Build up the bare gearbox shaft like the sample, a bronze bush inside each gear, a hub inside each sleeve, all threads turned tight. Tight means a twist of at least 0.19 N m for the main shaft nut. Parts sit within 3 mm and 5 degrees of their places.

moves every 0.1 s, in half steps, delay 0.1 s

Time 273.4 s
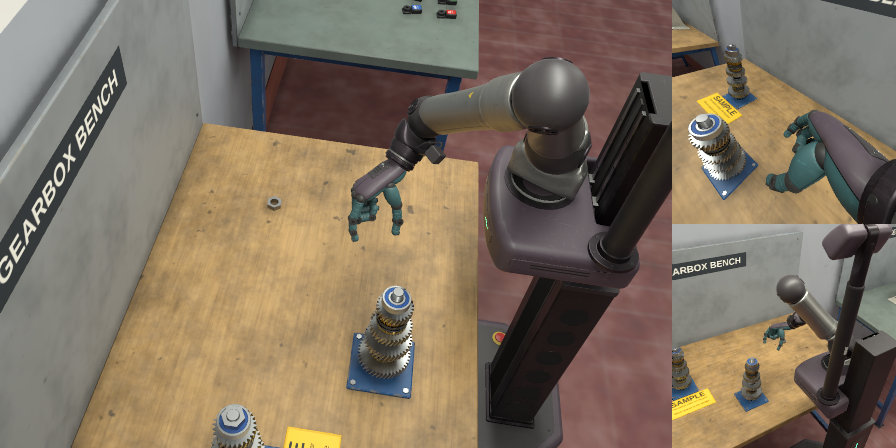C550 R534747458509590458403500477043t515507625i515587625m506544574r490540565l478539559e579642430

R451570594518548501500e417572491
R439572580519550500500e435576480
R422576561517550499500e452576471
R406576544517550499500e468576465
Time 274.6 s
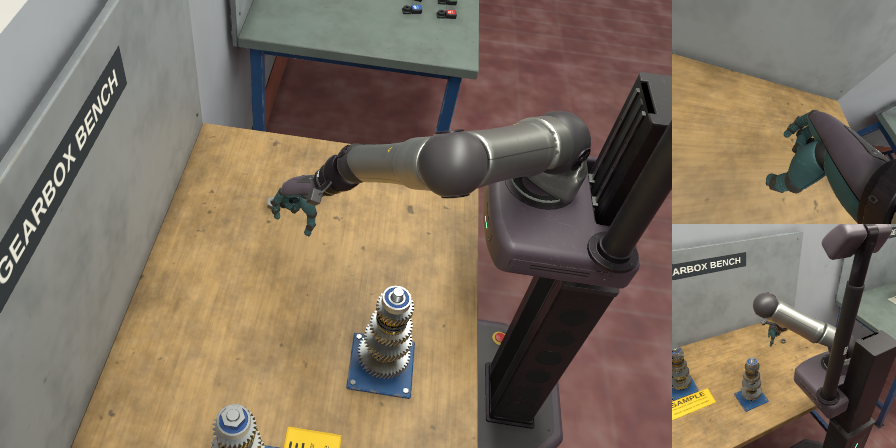C550 R492781490492599486417501556043t515507625i515587625m506544574r490540566l479539560e553670428

R456532632513548489500e430478638
R466530636512548488500
R475530629511544490500
R482530613510540492500
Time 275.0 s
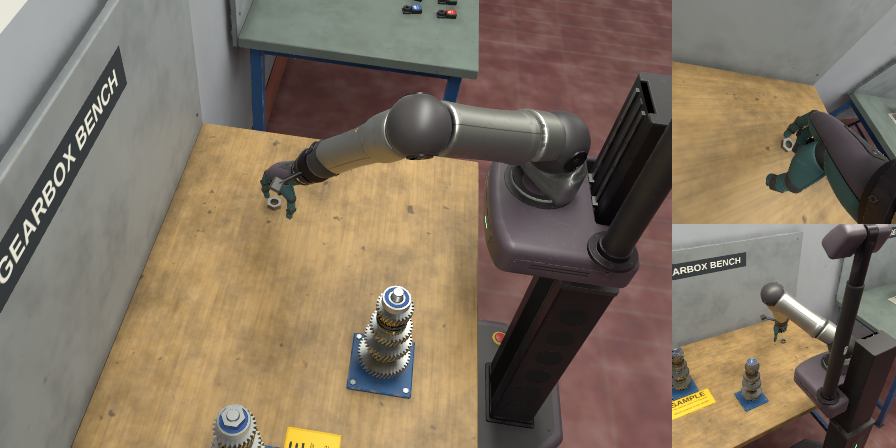C550 R484787510495600495435501576043t515507625i515587625m506544574r490540566l479539560e541668448

R490528580507530492500
R496528549506522494500
R500520523502512497500
hold
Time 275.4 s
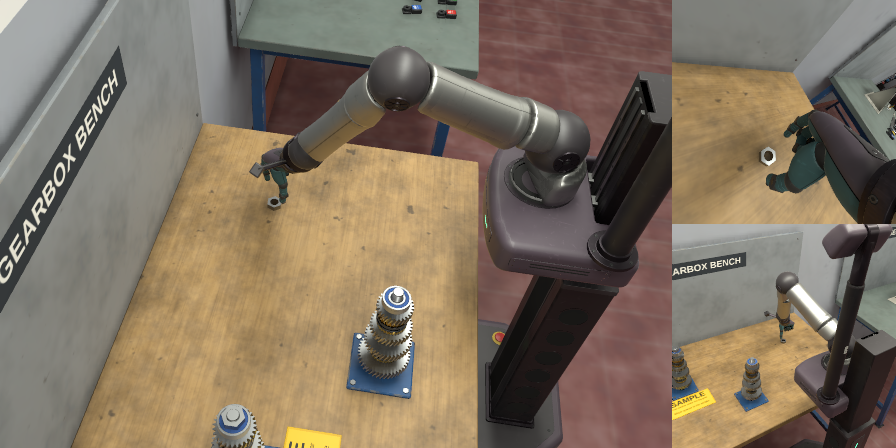C550 R482792525499600499451500587043t515507625i515587625m506544574r490540566l479539560e536667471

hold
hold
hold
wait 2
R502510501t500504500i500495500
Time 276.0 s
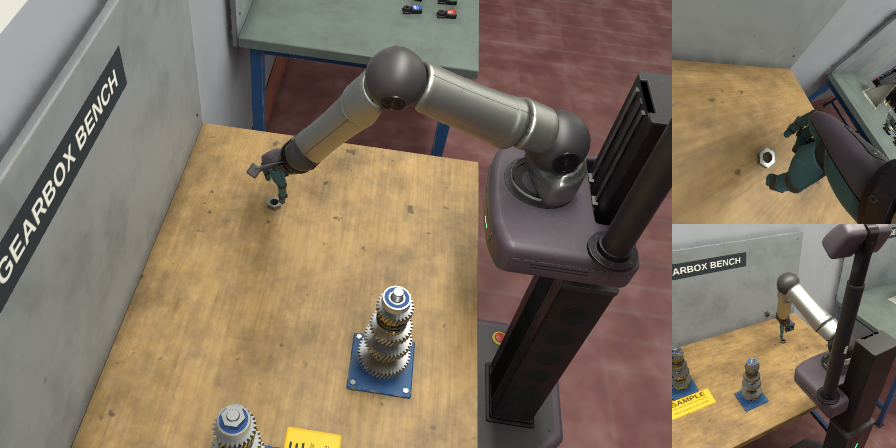C550 R482793526500600500453500588043t515507625i515587625m506544574r490540566l479539560e535668472

R501522503
R501538503i500495500
R501548503t500503500i500495500
R499548502t500503500i500495500
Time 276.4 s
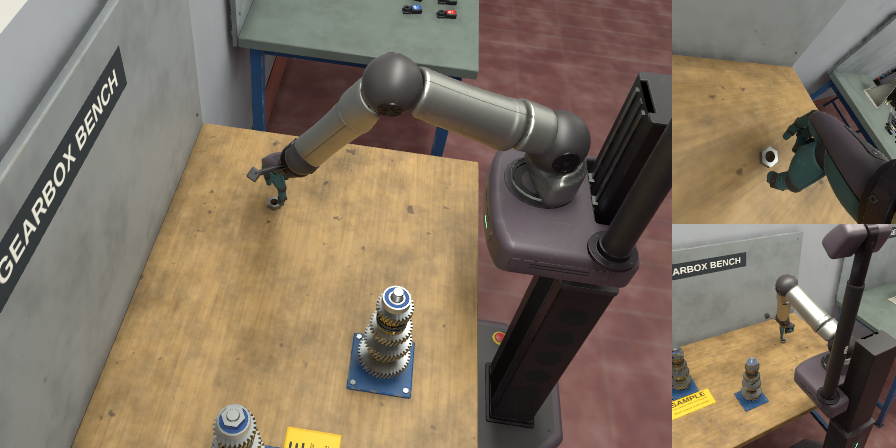C550 R482797526500600500453500588037t515510625i515582625m506544574r490540566l479539560e534671471

R500546500t500503500i500495500
R500534500t500503500i500495500
R502526501t500504500i500495500
Rt500504500i500495500
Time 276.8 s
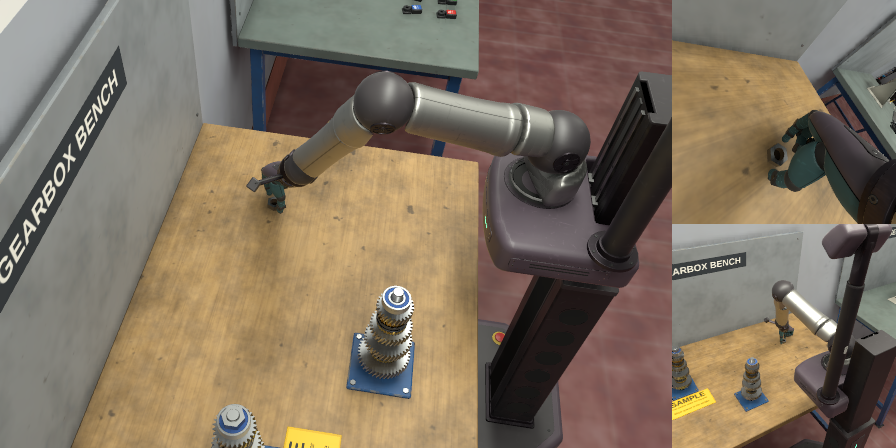C550 R481804526500600500453500588030t515514625i515575625m506544574r490540566l479539560e532679469

Rt500504500i500495500
R502500501t500505500i500495500
Rt500505500i500495500
Rt500505500i500495500
